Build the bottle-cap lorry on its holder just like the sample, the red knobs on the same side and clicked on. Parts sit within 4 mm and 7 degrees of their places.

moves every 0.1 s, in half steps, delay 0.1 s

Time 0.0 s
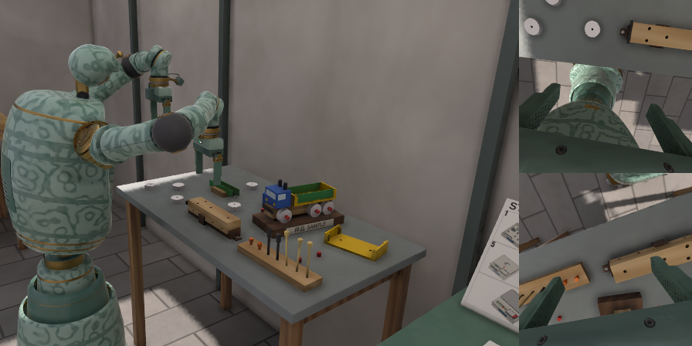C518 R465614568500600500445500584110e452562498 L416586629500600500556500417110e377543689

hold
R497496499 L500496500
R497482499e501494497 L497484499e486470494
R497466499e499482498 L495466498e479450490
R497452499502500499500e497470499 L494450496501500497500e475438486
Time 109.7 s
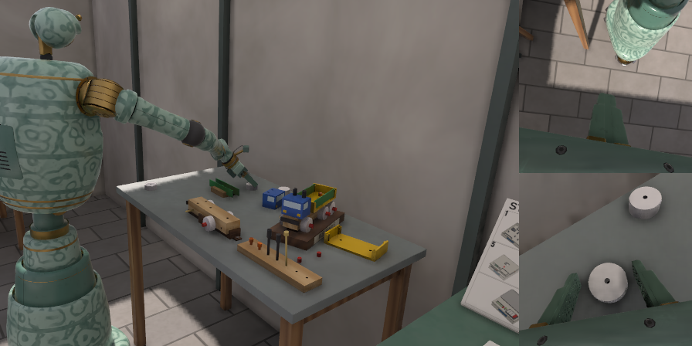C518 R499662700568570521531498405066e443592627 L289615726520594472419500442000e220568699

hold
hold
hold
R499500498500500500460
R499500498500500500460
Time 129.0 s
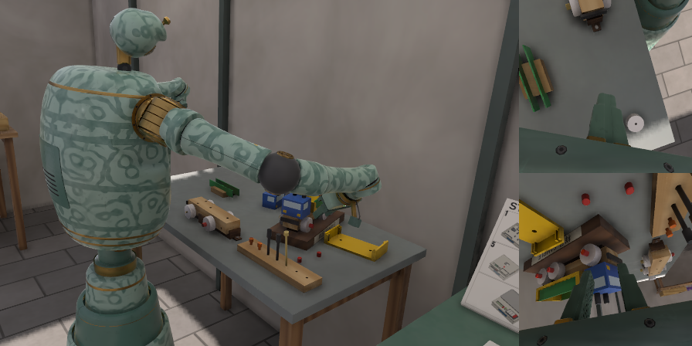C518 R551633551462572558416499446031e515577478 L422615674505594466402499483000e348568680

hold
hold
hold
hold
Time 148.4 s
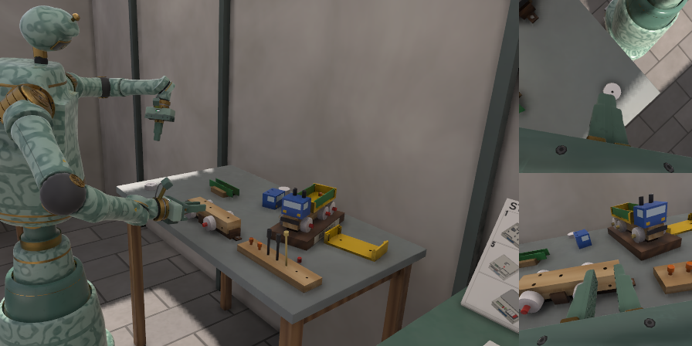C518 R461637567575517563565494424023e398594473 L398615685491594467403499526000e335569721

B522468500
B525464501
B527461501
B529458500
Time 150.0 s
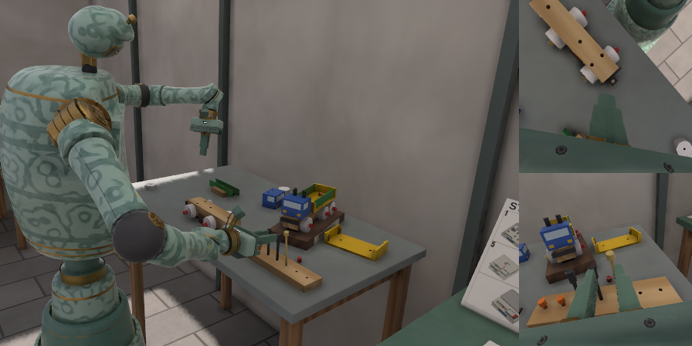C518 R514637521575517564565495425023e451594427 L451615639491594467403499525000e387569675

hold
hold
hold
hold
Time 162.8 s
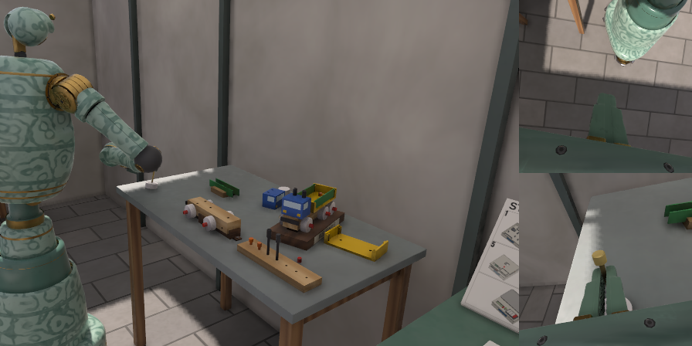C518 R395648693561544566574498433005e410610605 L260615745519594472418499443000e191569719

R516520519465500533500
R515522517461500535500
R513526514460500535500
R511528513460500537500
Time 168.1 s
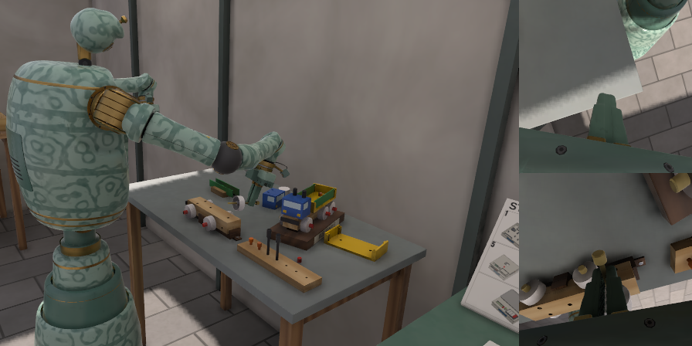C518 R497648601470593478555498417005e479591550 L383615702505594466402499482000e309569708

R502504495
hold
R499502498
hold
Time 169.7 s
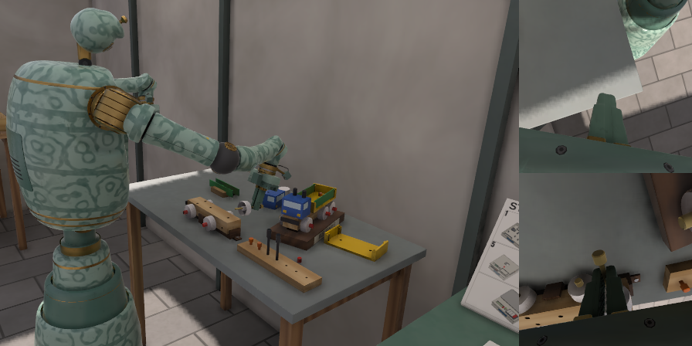C518 R501652603474594476564499423005e477593555 L383615702505594466402499482000e309569708

R509546509515498481500
R501538502511498486500
R499528498
R499516498
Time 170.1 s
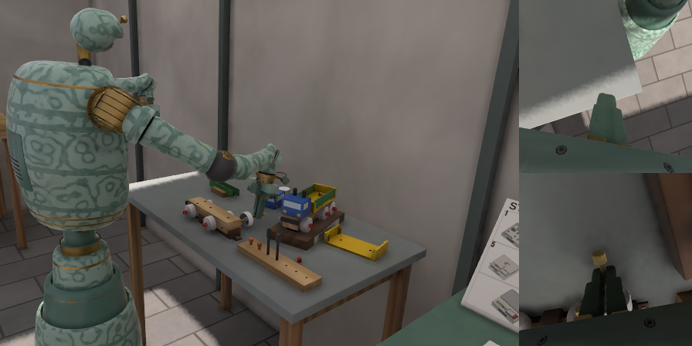C518 R504662605485598485565498424005e475598553 L383615702505594466402499482000e309569708

R497506499
hold
hold
hold
R499502498
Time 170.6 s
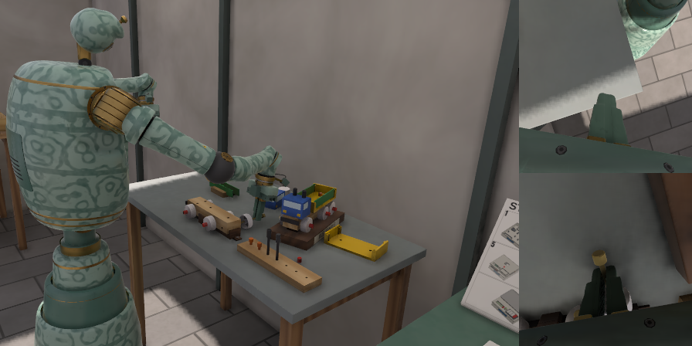C518 R503663605486598485565498424005e474599553 L382615702505594466402499482000e309569708

R494502496500502500500
R490502494
R489500492
R491500491
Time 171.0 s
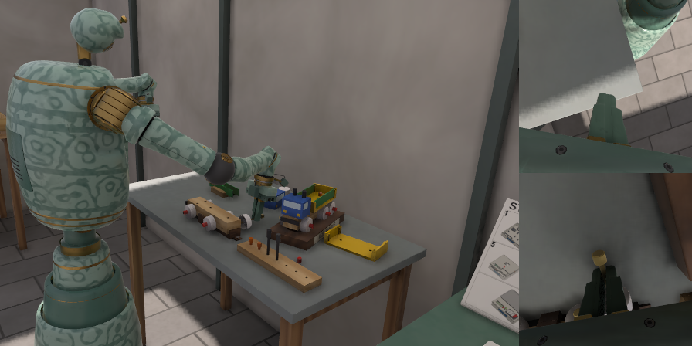C518 R502663604486598485565498424005e474600551 L383615702505594466402499482000e309569708

R491502491
R492502493
hold
hold
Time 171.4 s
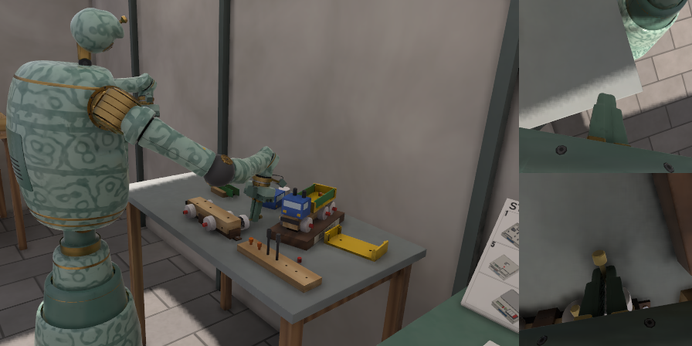C518 R501663603485598485565498424005e474600549 L383615702505594466402499482000e309569708

hold
R488500490
R478500482
R472502476
R472502476
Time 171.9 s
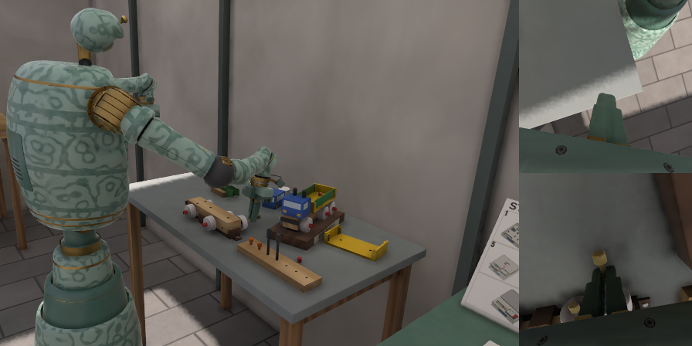C518 R499663601486598486565498424005e474601545 L383615702505594466402499482000e309569708

R473502477
R477502480
R485502487
R494500496500500500519
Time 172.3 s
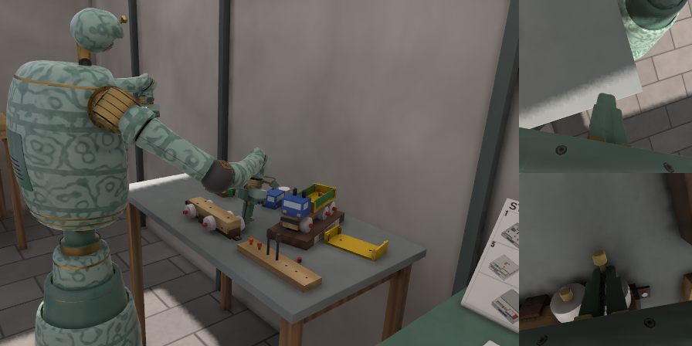C518 R493663597486598486565498424005e474601539 L383615702505594466402499482000e309569708

hold
R500502500
hold
R502502499
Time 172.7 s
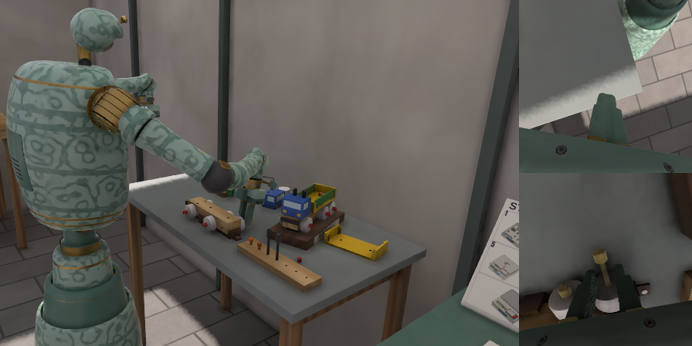C518 R493663596486598486565498424024e474601538 L383615702505594466402499482000e309569708

R511500508505500496500
R522502518508500489500
R531504527513500485500
R537504531515500481500
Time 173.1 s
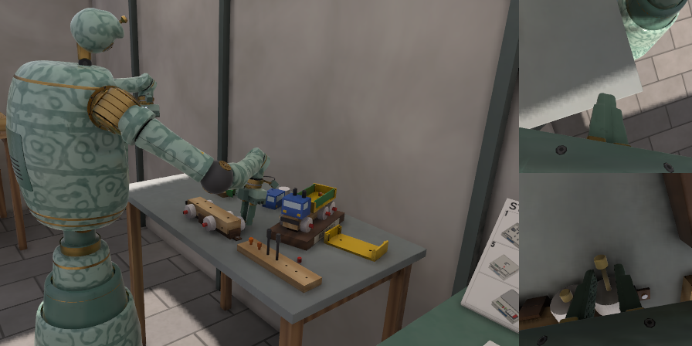C518 R495664598489599488565498424024e474602538 L383615702505594466402499482000e309569708

R534502528514500482500
R526502521511500486476
hold
R504500503
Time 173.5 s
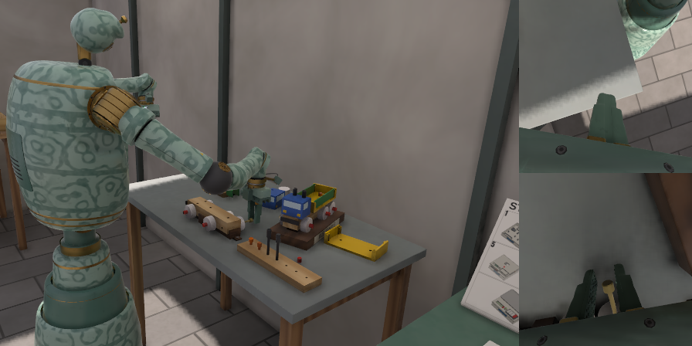C518 R502664604500600497565498424012e473603539 L383615702505594466402499482000e309569708

R500500500
hold
hold
R499500498
R491500491
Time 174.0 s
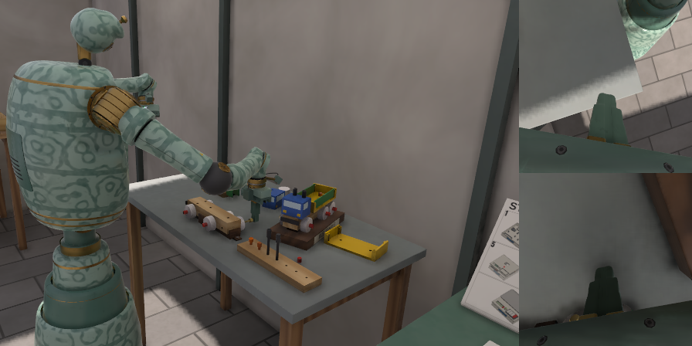C518 R502664604501600498565498424000e473603539 L383615702505594466402499482000e309569708

R481500485
R475500481
R474500479
R477500480
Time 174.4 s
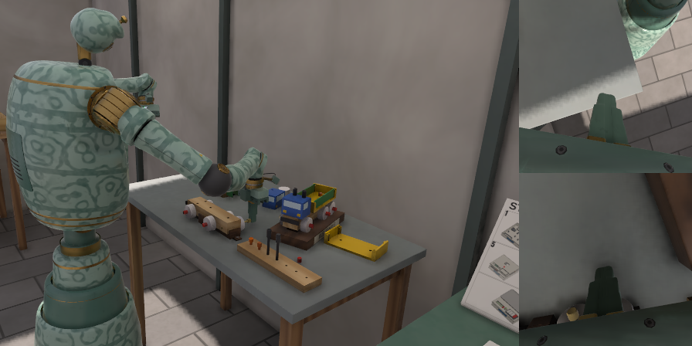C518 R499664602501600498565498424000e473603536 L383615702505594466402499482000e309569708

R480502483
R485502487
R488502490
hold
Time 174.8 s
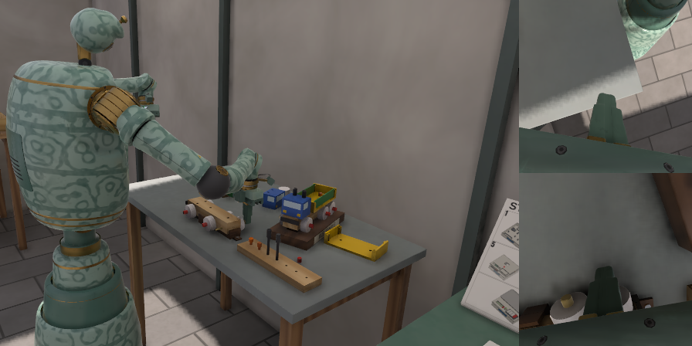C518 R495664598501600498565498424000e472603531 L383615702505594466402499482000e309569708

hold
hold
R504488503 L512510510507504501500
R506468504 L525520523516510501510
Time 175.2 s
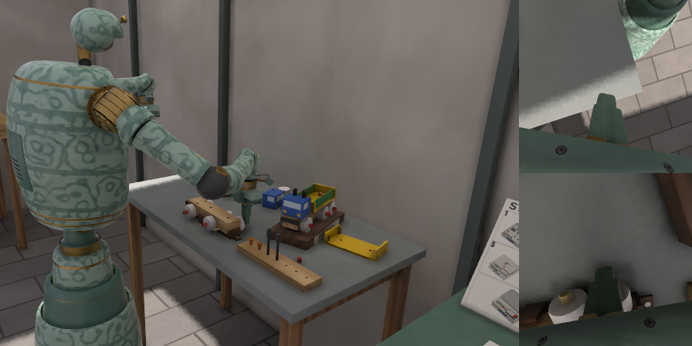C518 R494664598501600498565498424000e472603530 L383615702505594466402499482000e309569708

R507440505 L542534540528518502508
R504414498 L552542552537524502514
R496400473 L560546559545528500500
R487398446500502500500 L562548563550530498526
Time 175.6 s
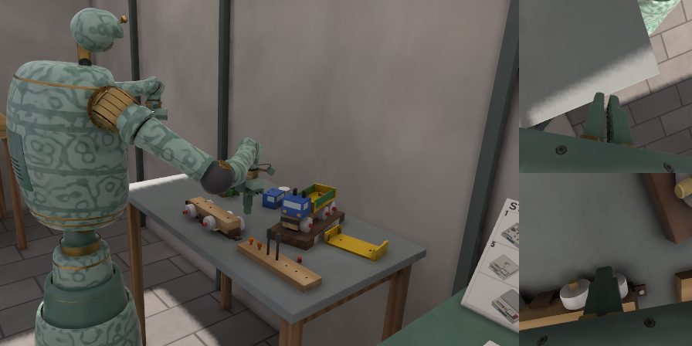C518 R495652598501600498565498424000e476598530 L390621709501598482400500494008e319573709

R481398429 L564546562553532494500
R476400425 L566542561554532491514
R478408428499502503500 L568542560553532490500
R480418436 L568542560551532486513
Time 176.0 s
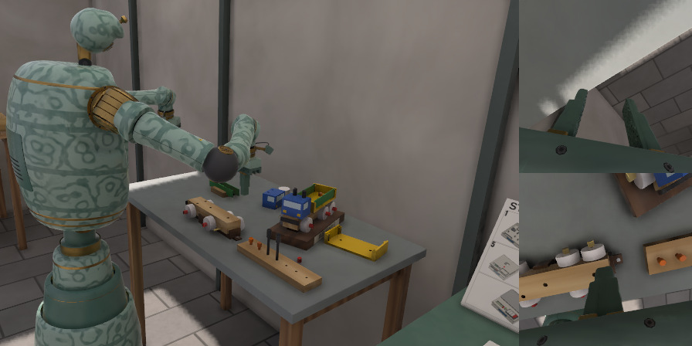C518 R492631586502600499564498423000e478584516 L403631723503598517401500517048e330580709

R485438452 L570540561551532482500
R490460465 L572538560550532480505
R494480483 L570538557546530480500
L565534551537526480500
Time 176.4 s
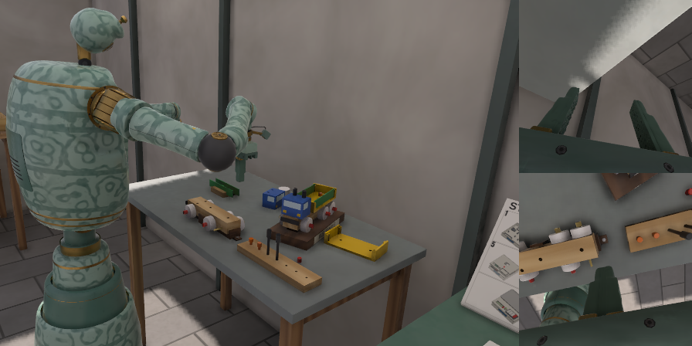C518 R489617575502600499563498422000e477574506 L418639735519586547408500538066e335589706

L550526538528520484500
L533518526519514489500
R499502498 L517510512510508493500
hold
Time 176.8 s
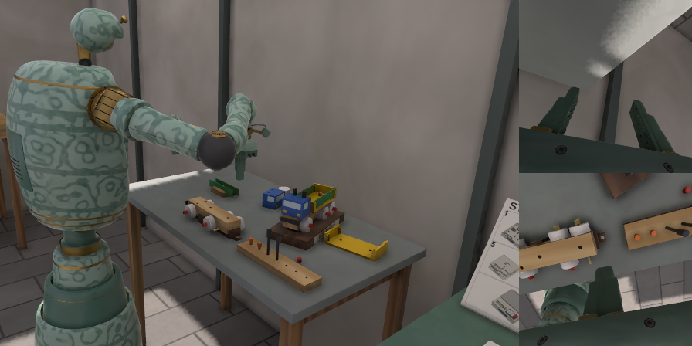C518 R489616575501600499563498422000e477574506 L428645744535573559414499551066e339594703

L500500500
L498500501502500499500
hold
hold
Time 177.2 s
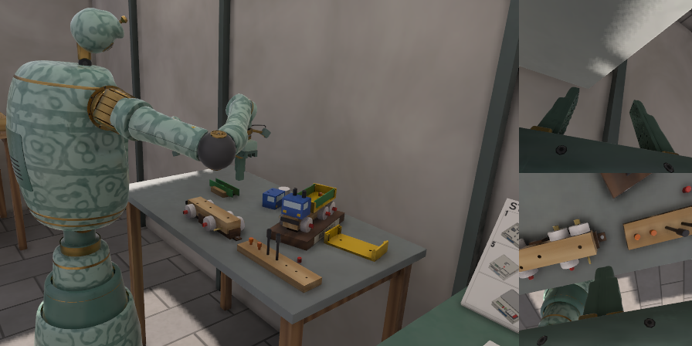C518 R489616575501600499563498422000e477574505 L429645745537571560415500552066e339594703

hold
B502498495
B506495488
B511492479
B515489471
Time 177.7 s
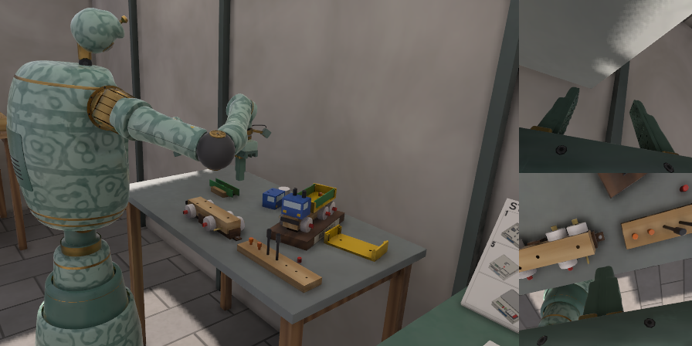C518 R490616573501600499562498421000e477574504 L432645744538571560416500554066e342594703

B518485464
B521483458
B524481452
B526480449
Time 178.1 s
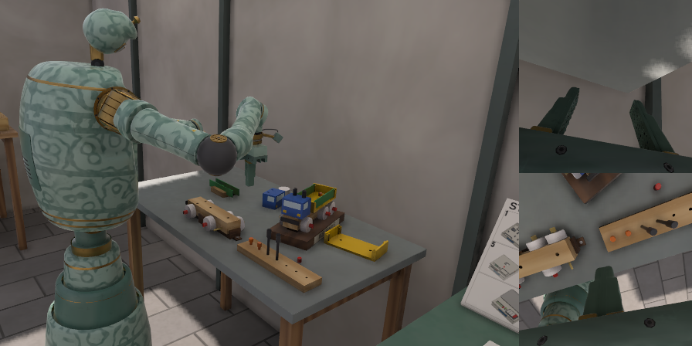C518 R498616560501600499554498416000e479574492 L458645735543571556421500562066e363594704

B526479448
B526479448
B525479449
B524481452
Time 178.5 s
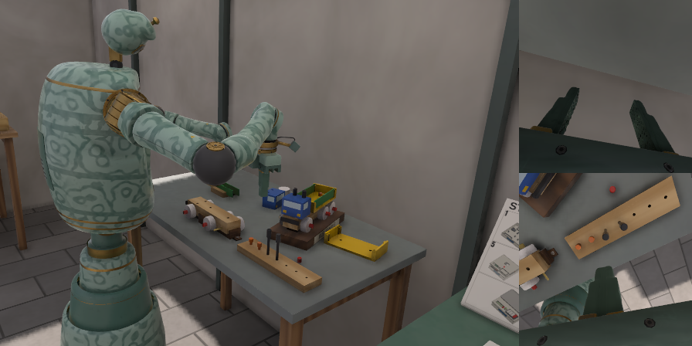C518 R508616539501600499541498409000e478574475 L494645719551571549431500573066e396594702

B522483457
B519485464
B515488471
B510492479
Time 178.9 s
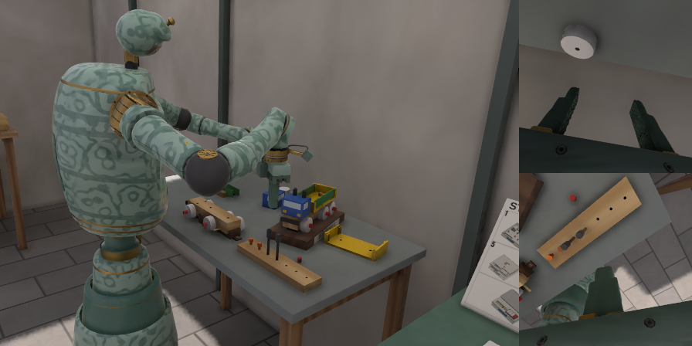C518 R514616520500600499529499404000e476574461 L523645700557571542441500581066e423594696

B506496488
hold
hold
hold
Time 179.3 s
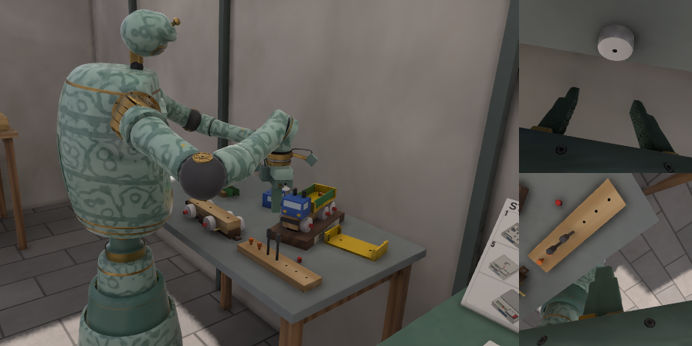C518 R515616514500600499525499403000e475574456 L531645693558571540444499583066e432594694

L499500498
hold
hold
L500512500
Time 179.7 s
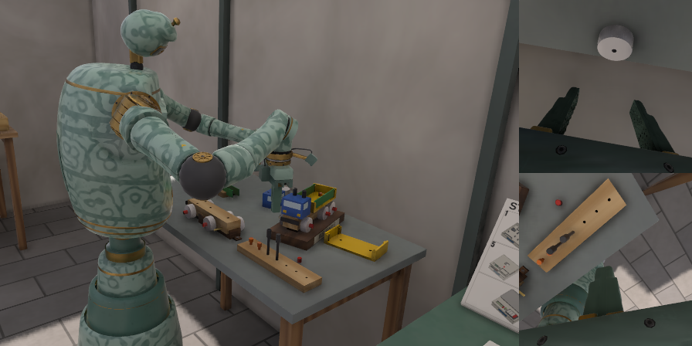C518 R515616514500600499525498403000e475574456 L531645694558571539444500583066e432594694

L502522499
L502526499
L502520499
L500512500
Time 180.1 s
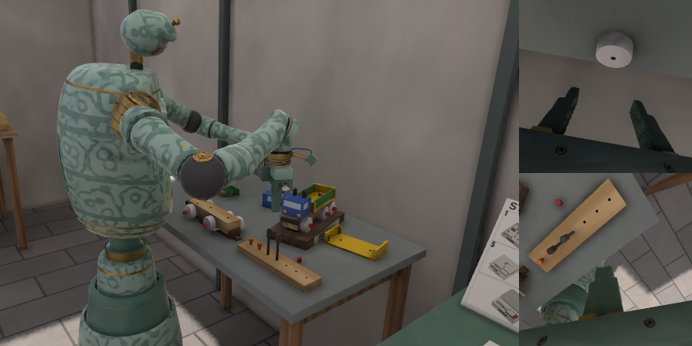C518 R515616514500600498525498403000e475574456 L532649694558571540444500583066e432595693

hold
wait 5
L502502499
hold
L500500500
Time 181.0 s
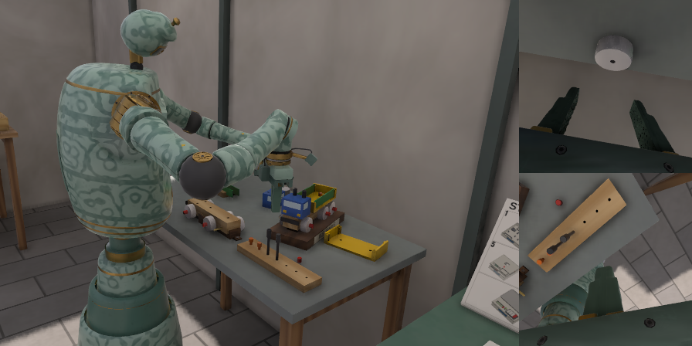C518 R515616514500600498525498403000e475574456 L532650694558571540444500583066e432596692

hold
L498502501
L500516500
L502530499
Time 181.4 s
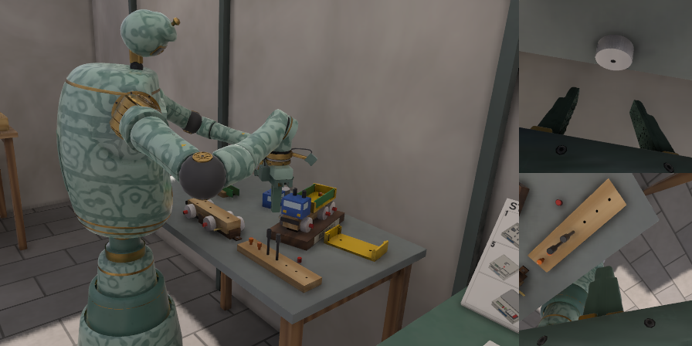C518 R515616514500600498525498403000e475574456 L532650694559571540444500583066e432596692

L499542498
L497546499
L496540500
L496530502
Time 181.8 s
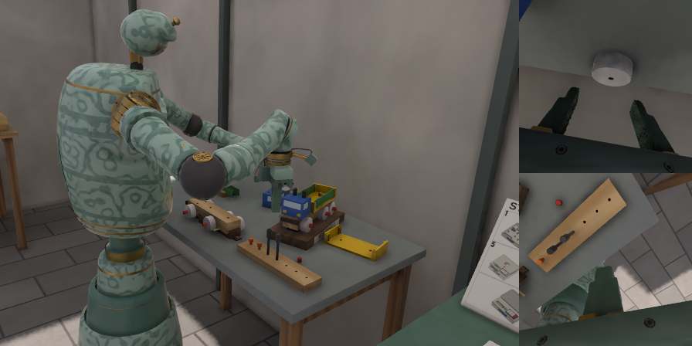C518 R515616514500600498525498403000e475574456 L532658694558571539444500583066e433599690

L497526499
L499522498
L499514498
hold
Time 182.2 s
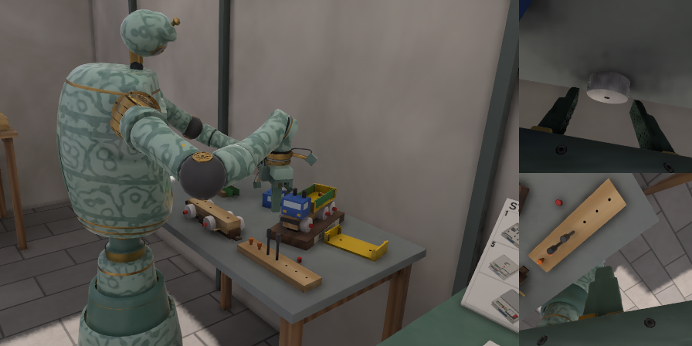C518 R515616514500600498525498403000e475574456 L532663694559571539444500583066e433601688

hold
L500500500500500500460
L500500500500500500460
L500500500500500500460
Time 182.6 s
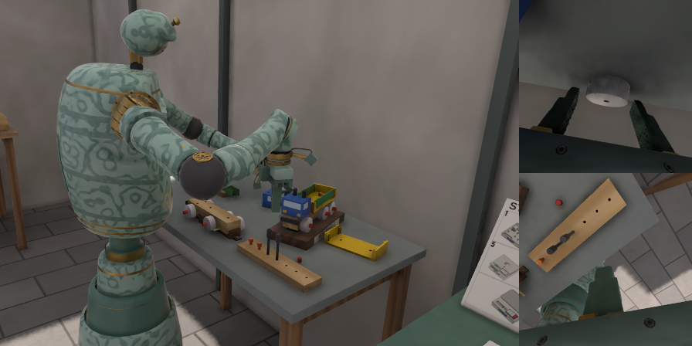C518 R515616514500600498525498403000e475574456 L532664694558571540444500583052e433601688

L500500500500500500490
L498500501500500500490
L500502500500500500490
hold
hold
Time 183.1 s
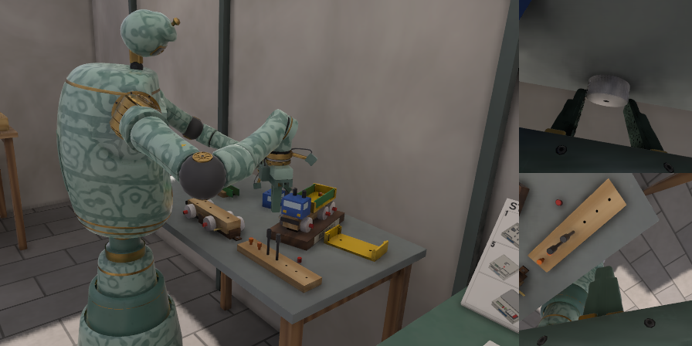C518 R515616514500600498525498403000e475574456 L532664694558571540444499583049e434601688

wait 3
L500486500
L500470500
L500458500
L500456500
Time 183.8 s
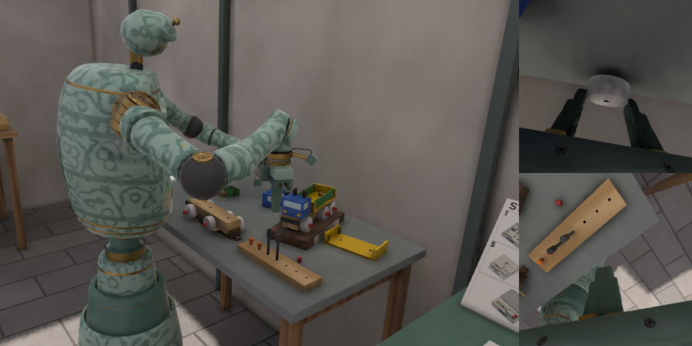C518 R515616514500600498525498403000e475574456 L532660694558571540444500583049e433600689

L500448500
L498444501
L500450500
L501462502
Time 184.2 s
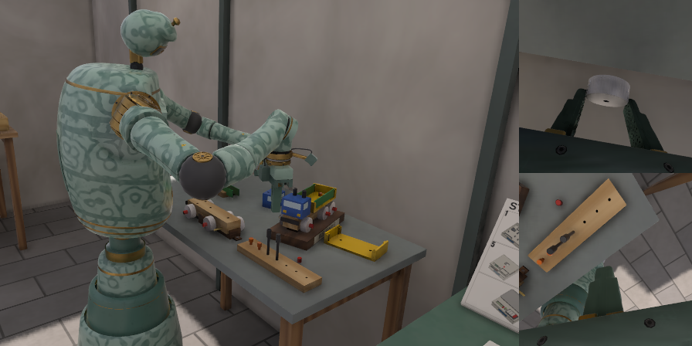C518 R515616514500600499525498403000e475574456 L532649694558571540444499583049e432596692

L500480500
hold
hold
hold
hold
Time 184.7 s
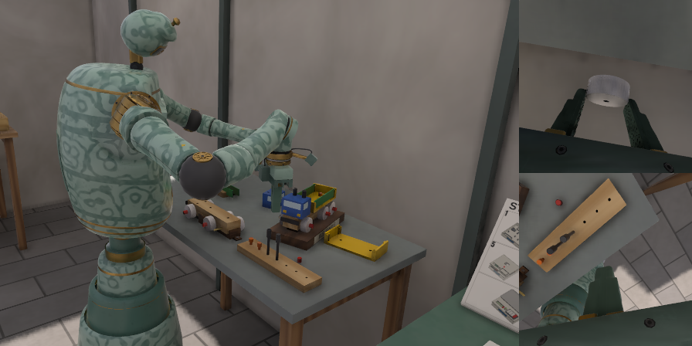C518 R515616514500600498525498403000e475574456 L532645694558571539444500583049e432594693

hold
B495497506
B487492518
B477486532
B469481543
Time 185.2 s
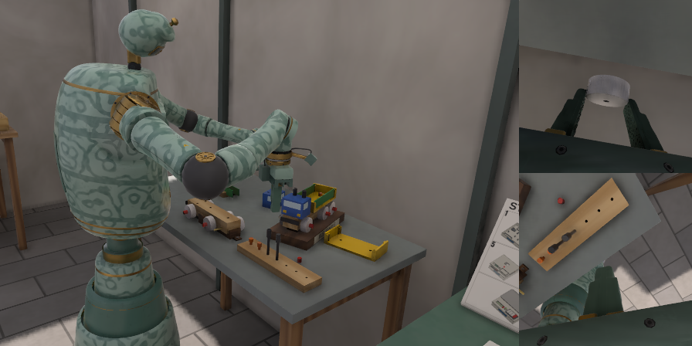C518 R514616516500600498528498404000e476574456 L525645695557571541442499581049e428594692

B462477553
B457474561
B454471565
B452470566
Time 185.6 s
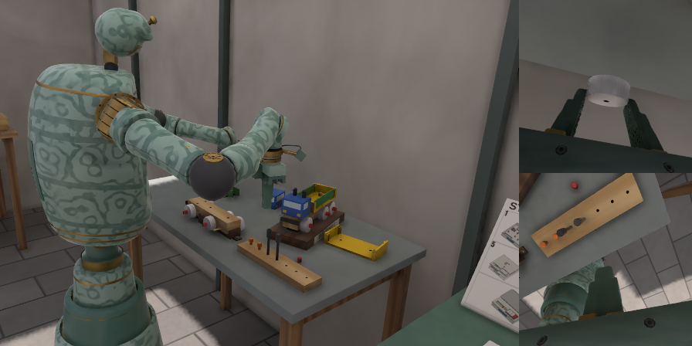C518 R508616521500600498543498410000e480574456 L491645700550571550429500571049e398594682

B454471564
B457473560
B462477553
B469481543
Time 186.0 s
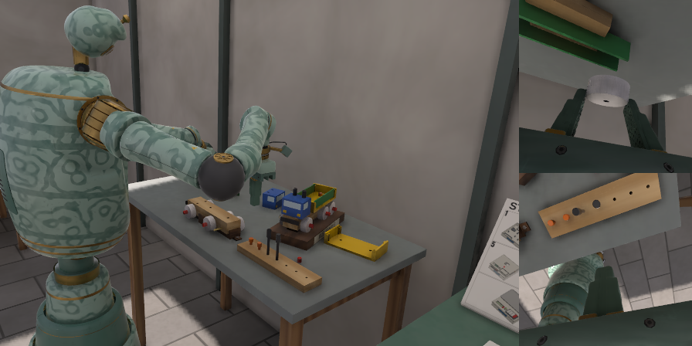C518 R501616524501600499558498419000e485574456 L452645698540571558418500557049e363594663

L501502502 B478487530
B488493517
hold
hold
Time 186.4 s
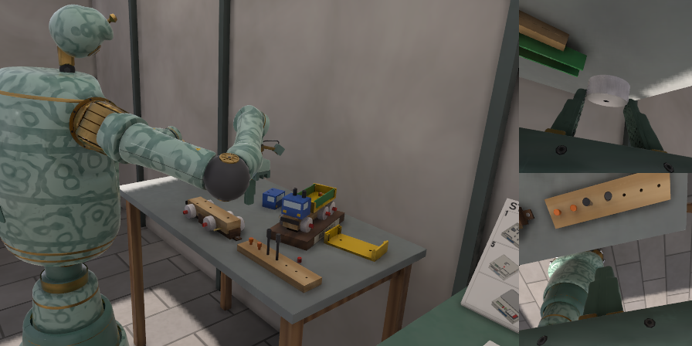C518 R498616526501600499564498424000e487574457 L435645695536571561414500551049e346594652

hold
hold
R499508516 L501496479496490502500
R499518538 L502494459489480505500
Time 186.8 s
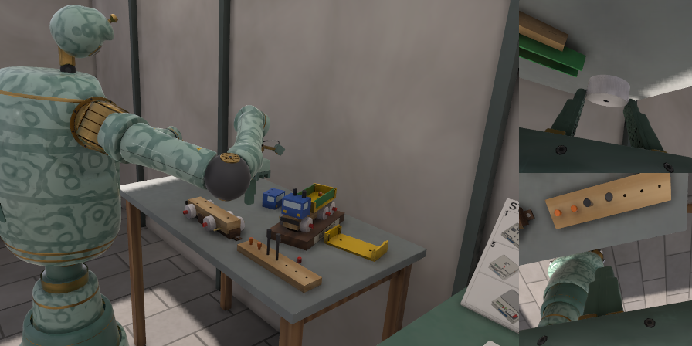C518 R498616526501600499564498424000e488574457 L435645695535571561413499550049e346594651

R499528565 L506492435482466509500
R499536583 L507490419476454510500
R497542597 L508490407471446510500
R497544606 L509492404468442507500
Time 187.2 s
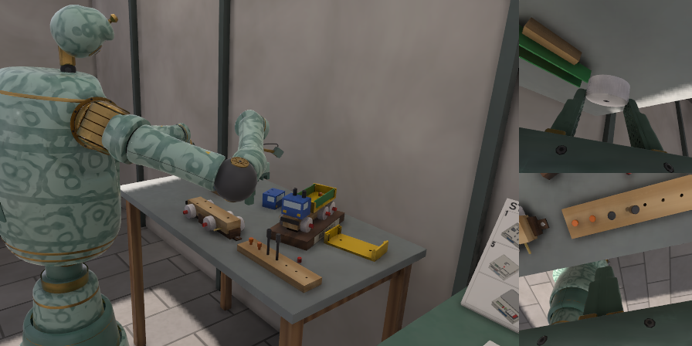C518 R498622541500600498564498424000e491579469 L437643681516580557403500526049e354597649

R497544611 L510494406467442505500
R497546611 L510496406467442501500
R497546611 L510498408468442498500e556498473
R497546611 L510500408466440494500
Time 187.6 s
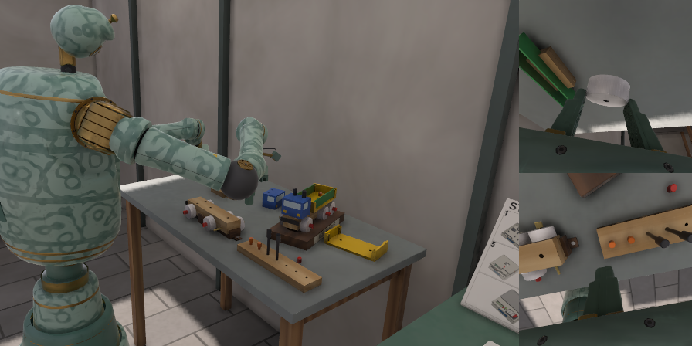C518 R497632563500600498564498424000e491587491 L439642662495592539401501485049e369600642

R497546611 L513500409467442492500
R497546611 L516500410469442486500
R497542602 L517500412470442484500
R498536590 L517502412471442481500
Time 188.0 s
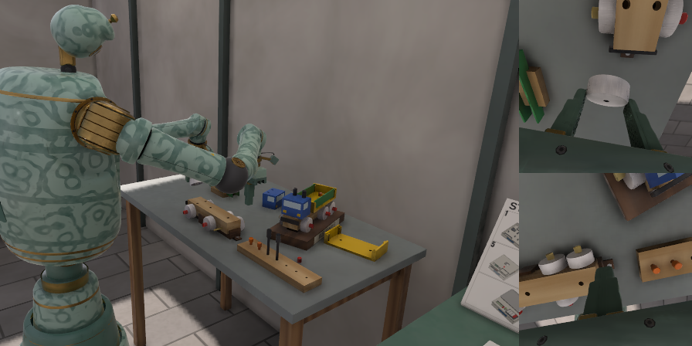C518 R497641586500600498565498424000e485592514 L443641643491598515416501446049e376599639

R500526567 L519502411474442479500
R500518545 L519502412477442476500
R499510521 L520504414478442473500
L522504418481442471500e479544475
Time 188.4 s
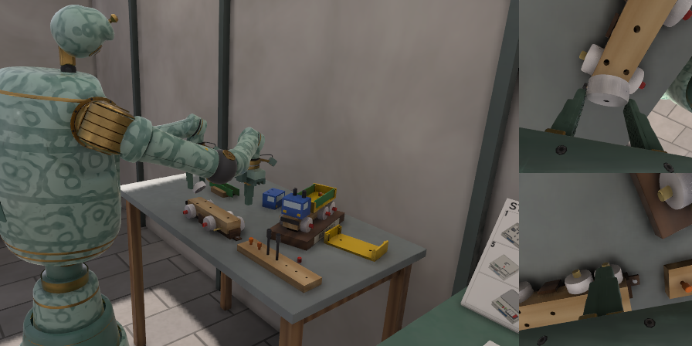C518 R496646599501600498565498424000e477591530 L447642626505600498445501417049e375602637

L525504419485442469500e480550468
R502500499 L525506419489442470500e481550462
L523508420493442468500e483550457
L522508422495444467500e487552446
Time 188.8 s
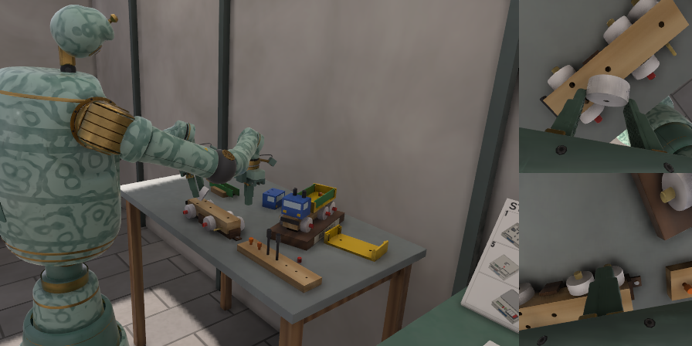C518 R497646599501600499565498424000e476591530 L452643609528596496484501401049e371611631

L522508422499444467500e493552436
L522510422504442467500
L521512421508442467500
L520514419509444469500
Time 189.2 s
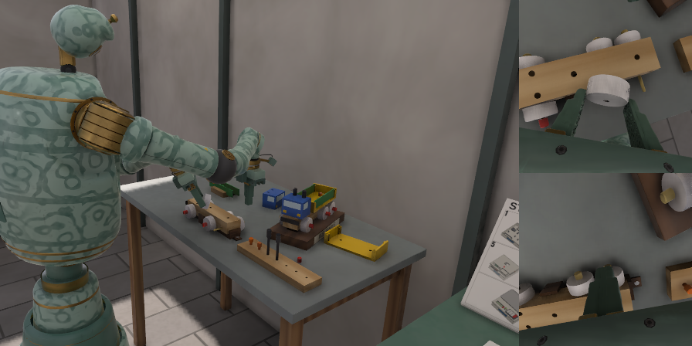C518 R497646599501600499565498424000e477592530 L457645593548587513525501403049e370622618

L518518420513448471500
L517518425514452475500
L510514439513464480500
L506512457510476488500e516500446
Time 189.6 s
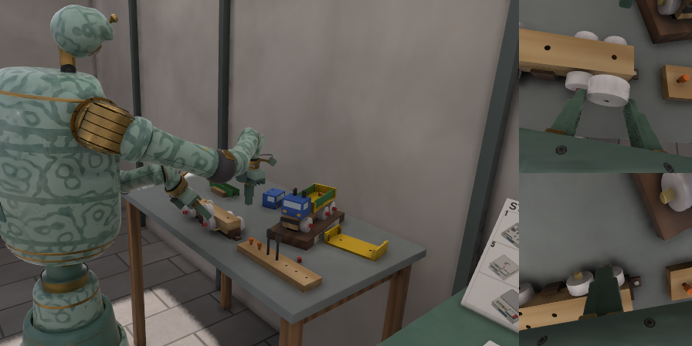C518 R497646599501600499565498424000e477591530 L461648577554574539558500419049e374628596

L503508479505488496500
hold
hold
hold
hold
